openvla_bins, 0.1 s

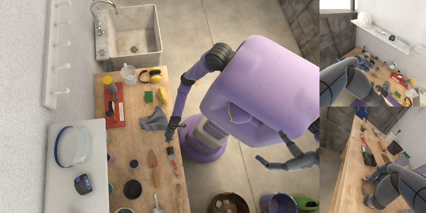R 78 228 1451, 0 31 95, -47 84 -28, 35, tips 16 14 105, 26 64 106, 7 64 106. L 350 126 604, -43 -44 79, 55 -82 -15, 83, tips 17 11 104, 26 -92 107, 7 -92 107. Camera 1463, 0 -32 -95

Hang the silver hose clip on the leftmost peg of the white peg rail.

128 128 128 128 128 128 59 128 128 128 128 128 128 128 128 128 128 128 128 128 128 128 255 128 128 128 128 128 128 128 128 128
